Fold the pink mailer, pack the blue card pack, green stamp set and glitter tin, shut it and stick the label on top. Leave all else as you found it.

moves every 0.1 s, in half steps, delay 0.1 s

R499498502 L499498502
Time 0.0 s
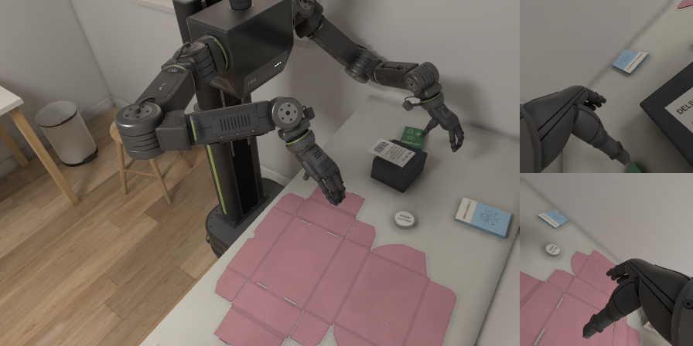C545 R527661402500600500573500432081t513490603i518589604m503590605r489590602l476588586e434614407 L621693468500600500427500568080t513510603i518411604m503410605r489410602l476412586e579673551

hold
B499498500
B498497501
B497495501
B497494501
B496493501
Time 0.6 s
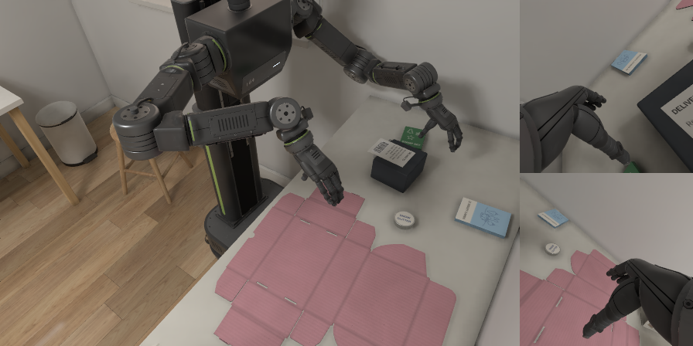C545 R525661402500600500573500432081t513490603i518589604m503590605r489590602l476588586e432614406 L619693468500600500426500568080t513510603i518411604m503410605r489410602l476412586e577673550

R499500502 B496492501
B495492502
B495491502
B495491502
B495491501
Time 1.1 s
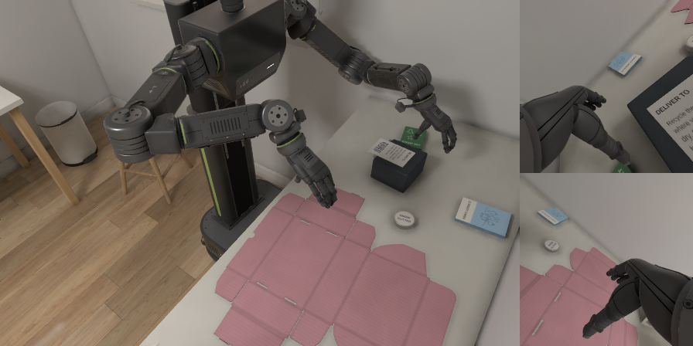C545 R521661401500600500574500433081t513490603i518589604m503590605r489590602l476588586e428614405 L614693467500600500426500567080t513510603i518411604m503410605r489410602l476412586e572673549

B495492501
B496493501
B497494501
L500500503 B497495501
B498496501
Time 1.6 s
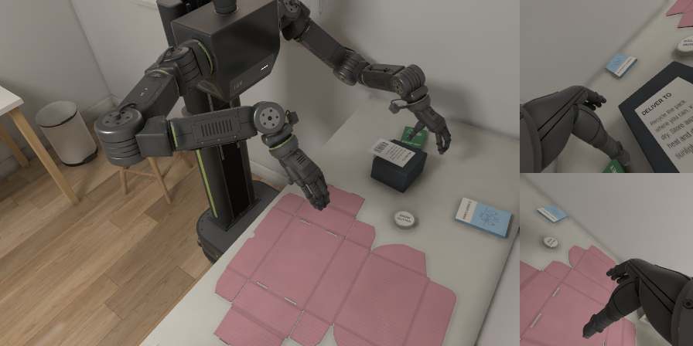C545 R518661399500600500574500433081t513490603i518589604m503590605r489590602l476588586e425614403 L611693466500600500426500567080t513510603i518411604m503410605r489410602l476412586e568673549

B499498501
hold
hold
B499499500
hold
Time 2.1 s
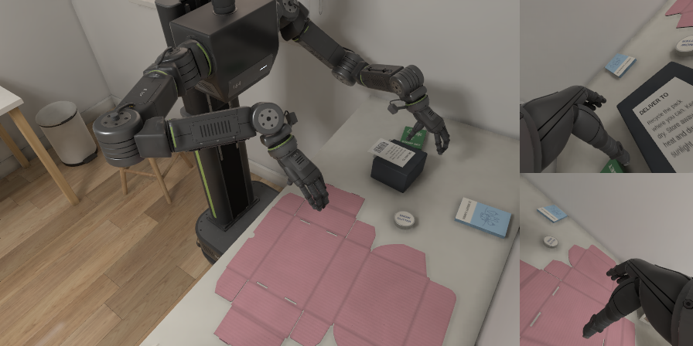C545 R517661399500600500574500433081t513490603i518589604m503590605r489590602l476588586e424614403 L610693466500600500426500567080t513510603i518411604m503410605r489410602l476412586e567673549

B499499500
B499498500
hold
B499498500
B499498500
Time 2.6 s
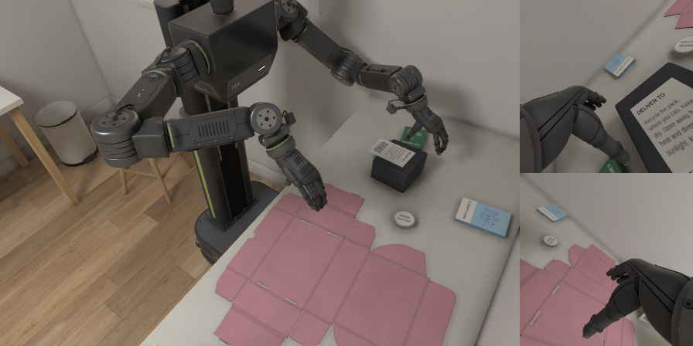C545 R516661399500600500574500433081t513490603i518589604m503590605r489590602l476588586e423614403 L609693466500600500426500567080t513510603i518411604m503410605r489410602l476412586e566673548

B498497501
B498497501
B498497501
B498496500
B498496500
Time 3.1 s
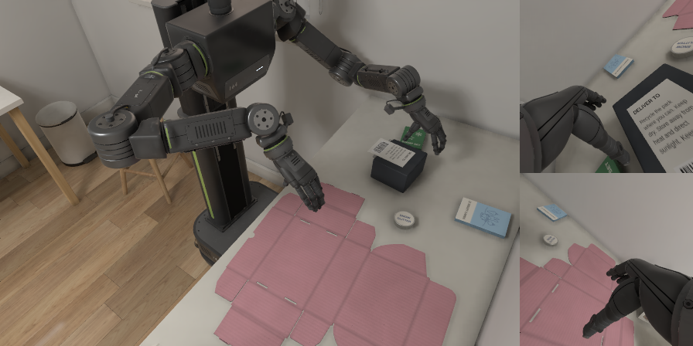C545 R515661399500600500574500433081t513490603i518589604m503590605r489590602l476588586e422614402 L607693466500600500425500567080t513510603i518411604m503410605r489410602l476412586e564673548

B498496501
B498496501
B498496501
B498496501
B497495501
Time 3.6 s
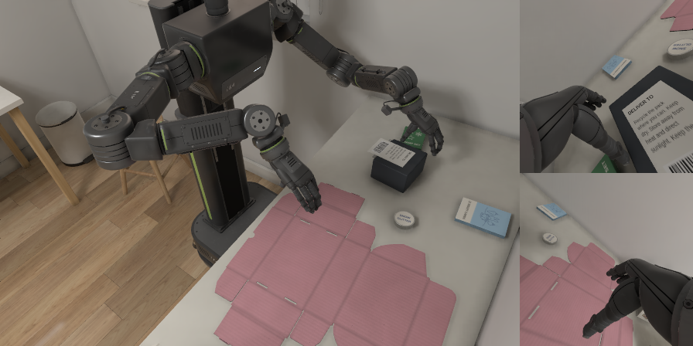C545 R513661398500600500575500433081t513490603i518589604m503590605r489590602l476588586e420614401 L605693465500600500425500567080t512510603i518411604m503410605r489410602l476412586e562673547

B497495501
B497495501
Lt504502500 B497495500
Lt506504499 B497495500
Lt509505499 B498496501
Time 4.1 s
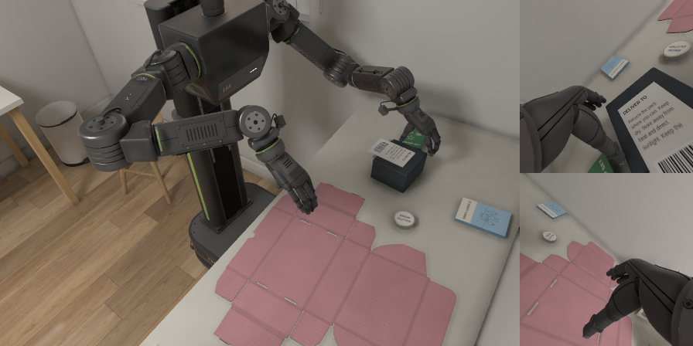C545 R510661397500600500575500434081t513490603i518589604m503590605r489590602l476588586e417614400 L603692465500600500425500567080t506506604i518411604m503410605r489410602l476412586e559673547

Lt511506499 B498496501
Lt514508499 B497495501
Lt515509498 B497495501
Lt517510498 B497495501
Lt520513497 B497495500
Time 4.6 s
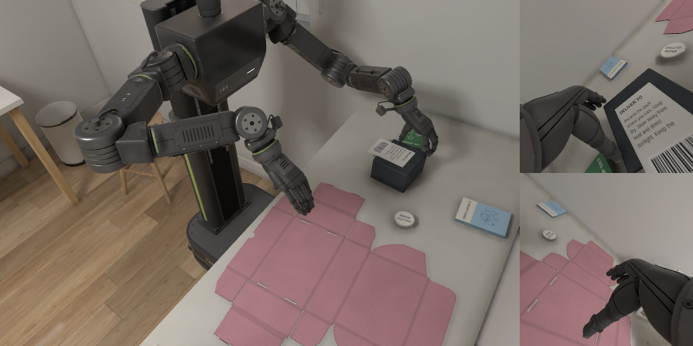C545 R508661397500600500575500434081t513490603i518589604m503590605r489590602l476588586e415614399 L601693465500600501426500567080t503504604i518411604m503410605r489410602l476412586e556673547

Lt521514497 B497495500
Lt523514496 B498496500
Lt526514496 B498496501
Lt520509496 B498496501
Lt503500500 B498496501
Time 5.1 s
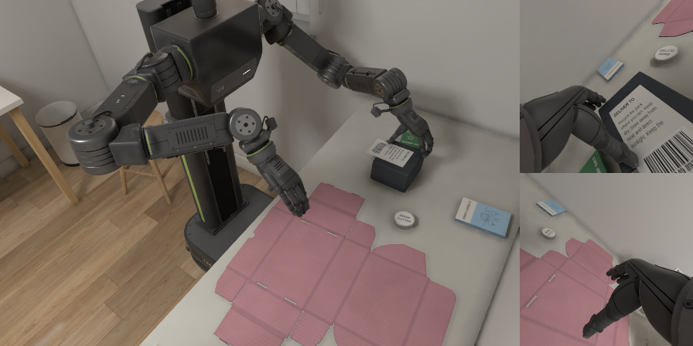C545 R506661395500600500575500434081t513490603i518589604m503590605r489590602l476588586e413614398 L598693464500600500425500566080t527518600i517410604m503409605r489410602l476412586e553673546

Lt491494503 B498496501
Lt485492504 B498497501
Li501502501m501503501 B498497501
Lt491495502 B498497501
Lt494496501i501503501m501504501 B498497501
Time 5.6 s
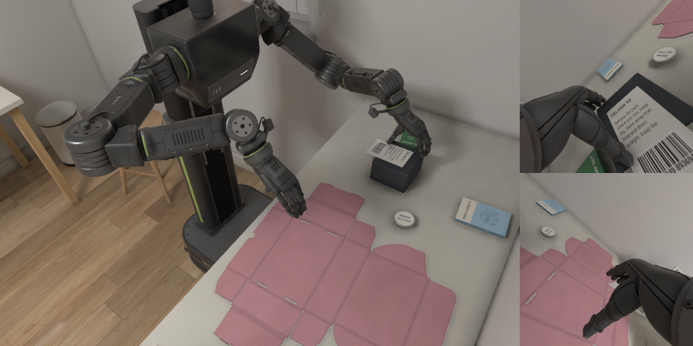C545 R504661395500600500575500434081t513490603i518589604m503590605r489590602l476588586e411614397 L596692464500600500424500565080t515512603i518410604m503407605r489410602l476412586e551673545

Lt495496501m501505501
Lm501506501 B499498500
Lm501506501
Lm501506501 B499498500
Lt500499500m501506501
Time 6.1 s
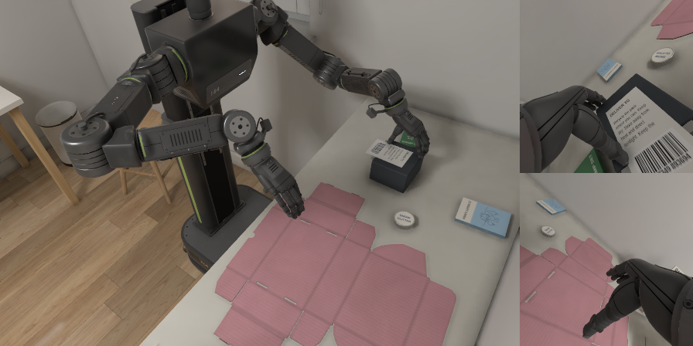C545 R503661395500600500575500434081t513490603i518589604m503590605r489590602l476588586e410614397 L595692463500600500424500565080t511510603i518411604m503409605r489410602l476412586e550673545

hold
Li500501500m501506501
Lt501499500 B499498501
Lt501499501 B495491502
Lt502499500i499500500 B489480504
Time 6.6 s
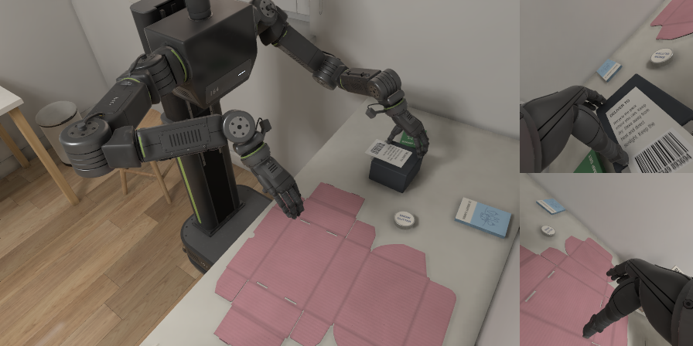C545 R503661395500600500576500435081t513490603i518589604m503590605r489590602l476588586e409614396 L594692463500600500424501565080t511510603i518412604m503409604r489410602l476412586e548673545

B482468505
Lt504500500m503511502 B476457507
Lt504500500m504515503 B472450508
Lt503500500i500502500m504513503 B470447510
Lt500501500i501500500m503511502 B471447510
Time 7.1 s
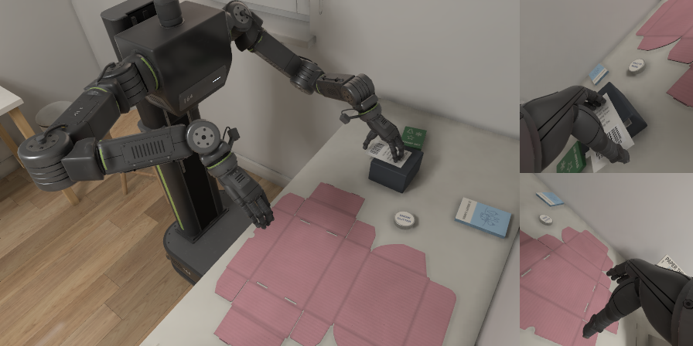C545 R480661387500600500577500437081t513490603i518589604m503590605r489590602l476588586e388614386 L570692458501600500422501563080t514509603i517412604m504412605r489410602l476412586e523673539

B473451509
Lt499501500m501505501 B476458507
Li500499500m500500501 B481467506
Lm498493499 B488478504
Lm498493499
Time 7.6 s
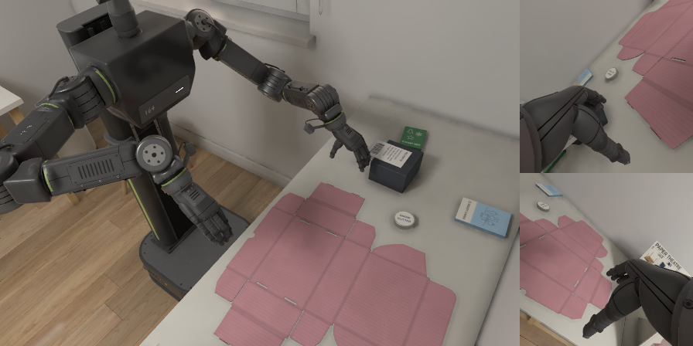C545 R462661379500600500579500439081t513490603i518589604m503590605r489590602l476588586e370614376 L549692453500600500421500561080t513510603i518411604m505415606r489410602l476412586e501673532

hold
hold
hold
hold
hold
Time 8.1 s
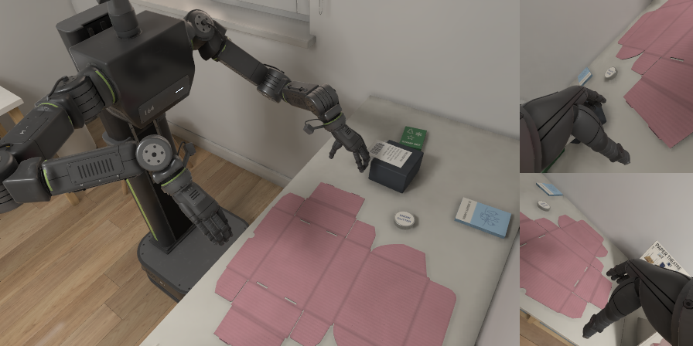C545 R463661380500600500579500439081t513490603i518589604m503590605r489590602l476588586e370614376 L550693453500600500421500561080t513510603i518411604m503411606r489410602l476412586e501673532

hold
hold
hold
hold
hold
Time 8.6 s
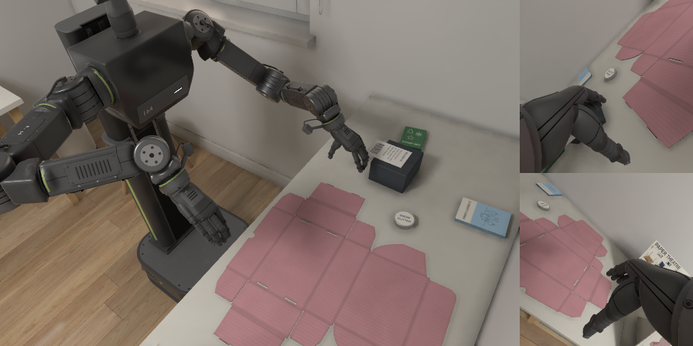C545 R462661380500600500579500439081t513490603i518589604m503590605r489590602l476588586e370614376 L550693453500600500421500561080t513510603i518411604m503411606r489410602l476412586e501673532

hold
Lt501499501i500499500
Lt519488503i501493497m500495499r500499500
Lt543463496i502483491m500488497r499492497l499498499
Lt549439480i503477485m500476492r498483492l496496497
Lt527425464i503478483m501471486r497479489l493490492
Lt495435463i503483483m501474484r497479485l491485485
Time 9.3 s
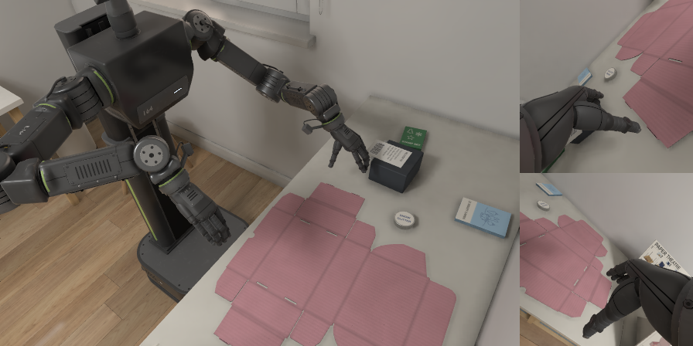C545 R462661380500600500579500439081t513490603i518589604m503590605r489590602l476588586e369614376 L550693453500600500421500561062t563467594i520391593m503392601r488398597l474410585e501673532

Li502491490m500486489r498486489l494488488
Lt484482490i501495494m500493493r499491491
Lt491493497
Rt501500500i500501500 Lt495497499l499498497
Rt520513502i501508497m500504499r500501500
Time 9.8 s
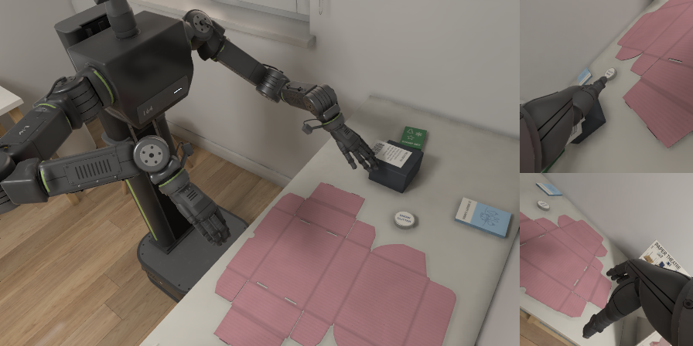C545 R462661380500600500579500439081t513490603i518589604m503590605r489590602l476588586e369614376 L550693453500600500421500561024t549414563i522382585m504372586r486379582l468399575e501673532

Rt544538495i502516491m500514497r499508497l499502499
Rt549562479i504529480m500530489r498517492l496504497
Rt525575463i504526479m500528487r497521488l493510492 Lt501500500
Rt496563464i503516485m500520487r497522485l491515485
Rt484539477r498513490l494512488
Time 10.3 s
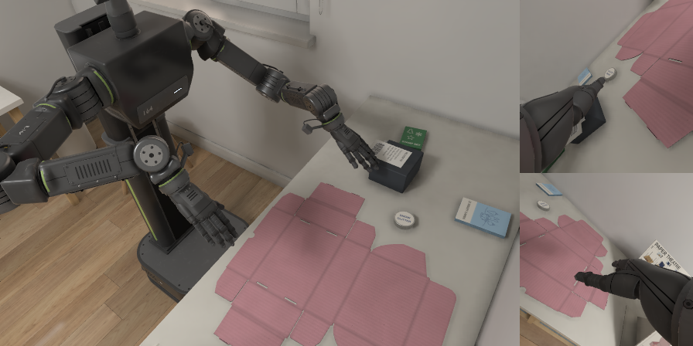C545 R462661380500600500579500439047t566559580i522617585m503620594r487609593l472593582e369614376 L550693453500600500421500561024t548413563i522382585m504371585r486378582l467399574e501673532

Rt485518489i500502498m500507494r499508492
Rt491507496i500501499m501505496r499504495 Lt499499500
Rt494503499l499502497
R502502513507502498500m500501498
R507506531522506494500m500500499 Lt499500500
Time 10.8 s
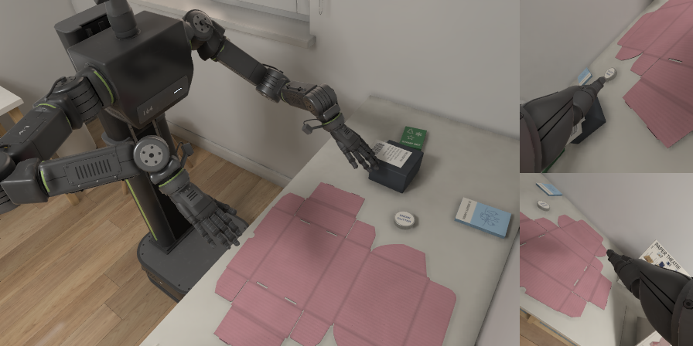C545 R462661380500600500579500439025t547587562i522620582m504629586r485621582l467601575e370614376 L550693453500600500421500561023t547413562i522382585m504371585r486378582l467399574e501673532

R515510560543512486500
R520510590567518481500m500499500
R527502618591528478500m500499500
R530486638615538479500m500499500e503538497
R534462649640550485500m500504495e501546499
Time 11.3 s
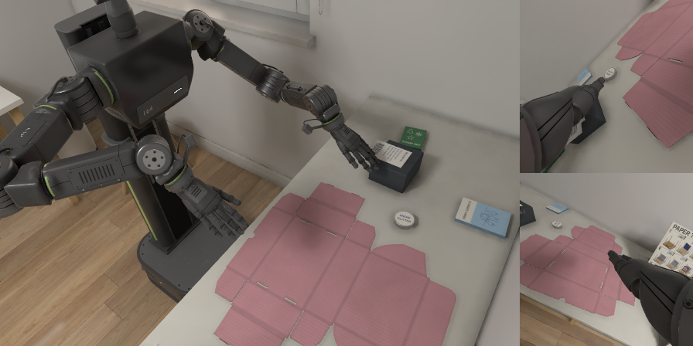C545 R467663398514589543571521433022t546587563i522620582m504624591r485622581l467601574e370618376 L550693453500600500421500561023t546413562i522382585m504371585r486378582l467399574e501673532

R534434646661560494500e500550500
R533406626680568506500e493552502
R532384592696574521500e490556505
R531376548711576538500e488558508
R531384499720572551500e485560510 Ll499498498
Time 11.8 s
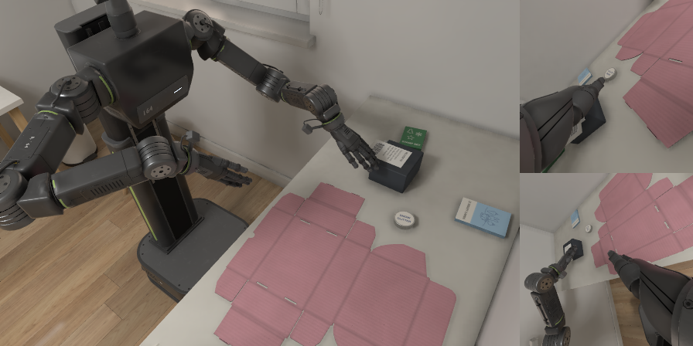C545 R476642427553492584543588481023t546587563i522620582m504626589r485622581l467601574e369630377 L550693453500600500421500561023t546413562i522382584m504371585r486378582l467398574e501673532

R528408455727566564500m500499500e482560513
R523442423729558571500m500503497e478558515 Ll499498497
R515482405728552572500
R506522402721546571500m500504495l499502498
R495554411710540567500m500500499 Ll500501500
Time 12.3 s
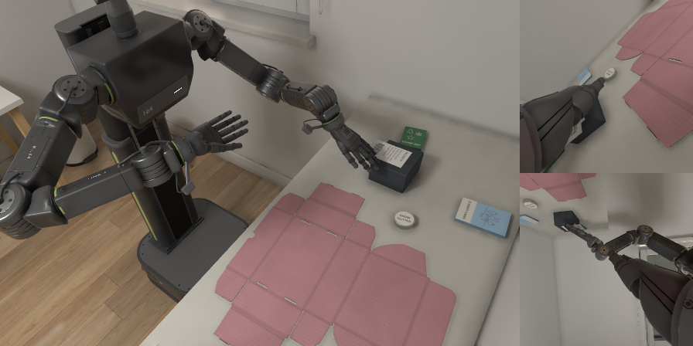C545 R483626411593467482526524594024t546587563i522620582m504628588r485622581l467602574e364641380 L550693453500600500421500561024t546413562i522382584m504371585r486378582l466396571e501673532

R485576428697536561500l499502497 Ll500501501
R475584447679534554500m500499500l500502498
R471584467657532548500m500504495l500501499
R468576484635530543500l500499501 Li500500499
R470564494609526536500l500499501
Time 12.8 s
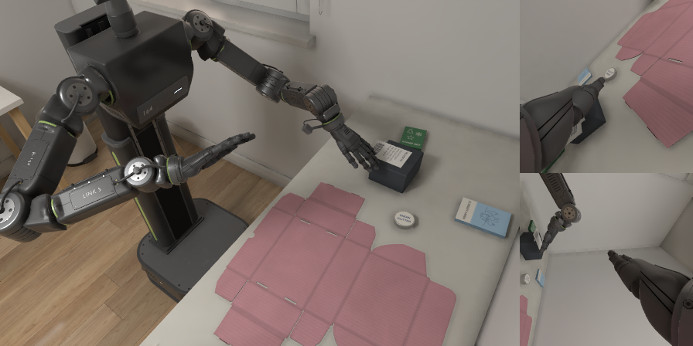C545 R479645397580553473560431540023t546587563i522620582m504625590r485622581l466604570e358649384 L550693453500600500421500561024t546413562i522381584m504371585r486378582l466397572e501673532

R475550501580520528500m500503496
R483532503553512519500m500499500 Li501497496
R490516505529506510500m500502497
R494506503m500503496
Li500497496
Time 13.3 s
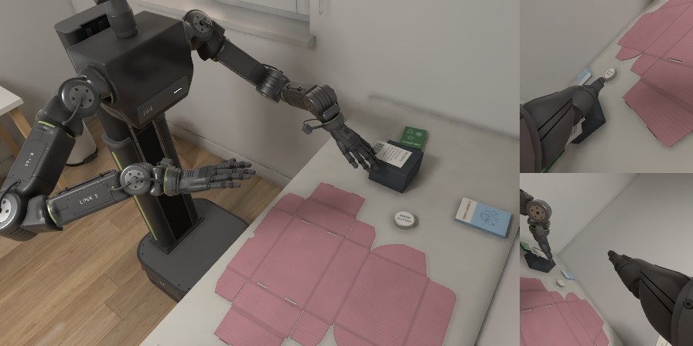C545 R475655398567574497574433497023t546587563i522620582m504625591r485622581l466603571e355649385 L550693453500600500421500561023t546413562i522382585m504371585r486378582l466397572e501673532

hold
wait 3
R497496503
hold
hold
hold
